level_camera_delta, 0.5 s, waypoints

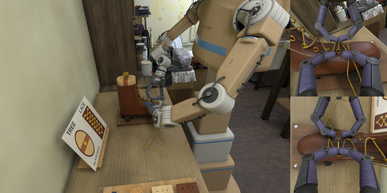R 17 527 835, -32 83 -46, -92 -39 -6, 0, tips 0 -8 131, 0 6 132. L 16 536 808, -18 23 96, 92 38 8, 12, tips 0 15 130, 0 -14 131. Base. Camera 642, -2 51 86, 100 5 0

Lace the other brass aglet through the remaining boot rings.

R500504485500500500500t500510493i500483489 L499499500500500500501i500500500 B500500499
